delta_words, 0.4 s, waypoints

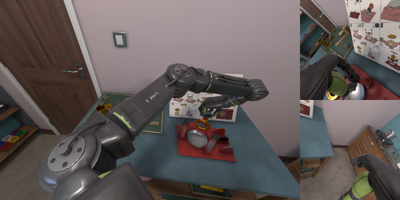R 496 323 -62, 0 100 0, 77 0 63, 96, tips 15 -12 123, 21 106 124, 4 106 125, -13 107 122, -28 104 102. L 297 425 419, 0 100 0, 84 0 -55, 20, tips 15 -29 124, 24 -65 126, 7 -62 124, -10 -41 62, -21 -40 56. Base. Head 51 38. Camera 574, 0 62 79, 100 0 0

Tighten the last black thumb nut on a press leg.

R left 1 tipaway 0 L left 1 away 1 cw 43 close 16t501489497i499509498m500502499r500500496l500500497 B500500500
